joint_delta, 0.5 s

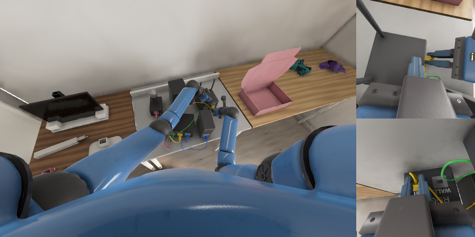R joints 19 1 104 17 -70 150, 556 -313 46, 62 8 -78, -17 98 -4, 16. L joints -35 45 48 30 -64 -50, 604 -267 118, 15 -64 -76, -98 -21 -1, 0. Torso joints 652. Base. Camera 90 -4 781, 49 -4 -87, -8 -100 0

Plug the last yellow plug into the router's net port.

R488527482484477514484 L498505473504509493500 B500500500
